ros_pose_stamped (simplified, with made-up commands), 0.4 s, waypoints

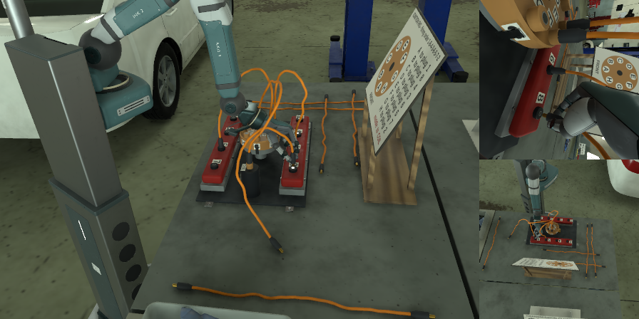R 327 -458 962, -20 -68 -70, 98 -21 -7, 2, tips 17 34 124, 16 59 125, 7 45 63. Base. Camera -545 -1086 1660, 60 58 -55, 66 -75 -7
pose: {position: {x: 0.3266, y: -0.4583, z: 0.9621}, orientation: {x: 0.710, y: 0.590, z: -0.318, w: 0.216}}
gripper: {position: 0.0025}
thumb: {thumb_x: 0.0173, thumb_y: 0.0344, thumb_z: 0.1238}
index: {index_x: 0.0164, index_y: 0.0590, index_z: 0.1250}
middle: {middle_x: 0.0068, middle_y: 0.0448, middle_z: 0.0626}
base: {forward: 0.0000, left: 0.0000, turn_left: 0.000}

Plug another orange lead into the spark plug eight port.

pose: {position: {x: 0.3279, y: -0.4584, z: 0.9562}, orientation: {x: 0.713, y: 0.588, z: -0.315, w: 0.218}}
gripper: {position: 0.0000}
thumb: {thumb_x: 0.0183, thumb_y: 0.0654, thumb_z: 0.1088}
index: {index_x: 0.0211, index_y: 0.0295, index_z: 0.1101}
middle: {middle_x: 0.0067, middle_y: 0.0449, middle_z: 0.0626}
base: {forward: 0.0002, left: 0.0000, turn_left: 0.000}
